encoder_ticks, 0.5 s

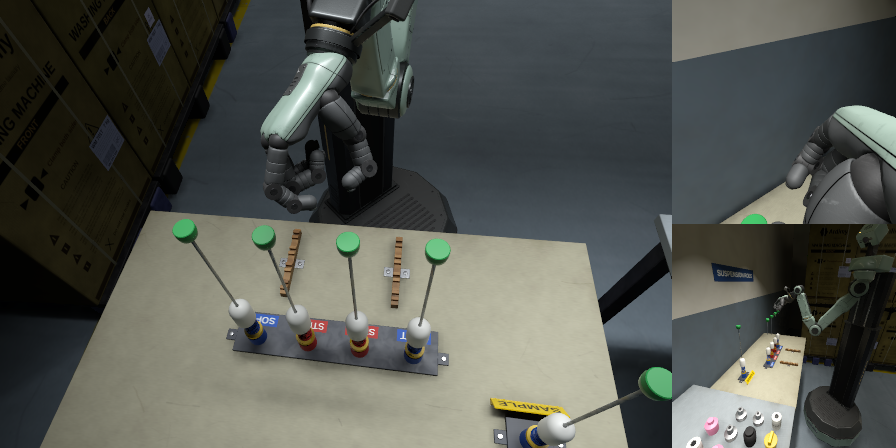R joints 54 30 127 -6 -107 53, 446 -474 484, 58 -9 -81, -16 -99 0, 20, tips 22 29 129, 23 84 131, 8 52 89, -13 49 79. Torso joints 698. Base. Camera 712 -630 888, -48 28 -83, 60 79 -8
2663,2389,3494,1981,825,2654,20,22,29,129,23,84,131,8,52,89,-13,49,79,698,0,0,2048

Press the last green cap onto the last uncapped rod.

done
